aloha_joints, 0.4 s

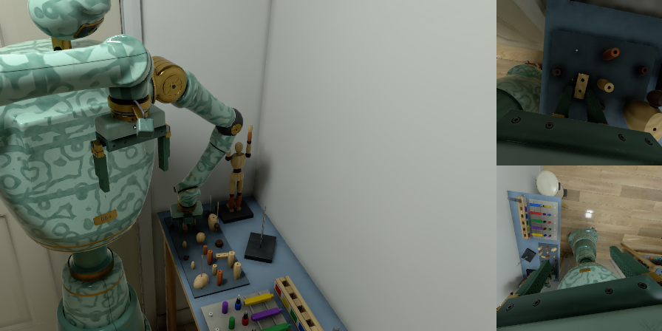R joints 123 17 -93 101 -94 109 -132, 348 -18 645, 0 1 -100, 0 -100 -1, 110. L joints 0 58 -102 87 13 -40 80, -89 397 26, -21 9 -97, 41 91 0, 26. Torso joints 516. Base. Camera 965 -336 1080, -61 60 -51, 67 74 7
[0.001, 1.010, -1.775, 1.526, 0.221, -0.694, 1.404, 0.23, 2.151, 0.290, -1.627, 1.764, -1.643, 1.909, -2.297, 1.00, 0.516, 0.000, 0.000, 0.000]

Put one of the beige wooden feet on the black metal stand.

[0.001, 1.003, -1.775, 1.513, 0.223, -0.687, 1.401, 0.00, 2.151, 0.290, -1.627, 1.764, -1.643, 1.909, -2.297, 1.00, 0.516, 0.000, 0.000, 0.000]
